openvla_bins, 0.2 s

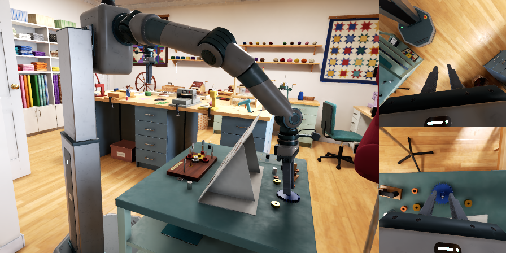R 358 223 856, 7 98 16, -55 18 -81, 40. L -292 -320 1686, -4 97 24, -46 -23 85, 31. Base. Camera 442, 4 -97 -24

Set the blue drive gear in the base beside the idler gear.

128 133 129 128 128 128 79 128 128 128 128 128 128 61 128 128 128
